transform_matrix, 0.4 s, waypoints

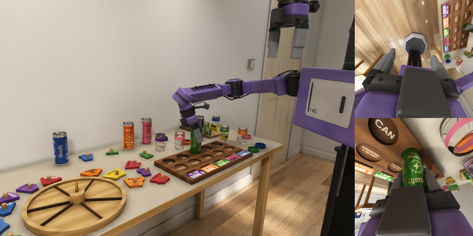R 499 -327 89, -38 -1 -92, 0 -100 1, 55. L 412 102 476, 0 0 -100, 0 -100 0, 94. Base. Camera 872 734 466, -24 -94 -25, -97 24 4
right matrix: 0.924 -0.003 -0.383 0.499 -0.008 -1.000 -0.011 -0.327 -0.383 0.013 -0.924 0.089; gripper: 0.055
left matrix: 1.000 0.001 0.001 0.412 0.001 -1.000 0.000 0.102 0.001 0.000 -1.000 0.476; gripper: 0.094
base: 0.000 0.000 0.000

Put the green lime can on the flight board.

right gripper: 0.068
left matrix: 1.000 0.002 0.001 0.411 0.002 -1.000 0.000 0.102 0.001 0.000 -1.000 0.476
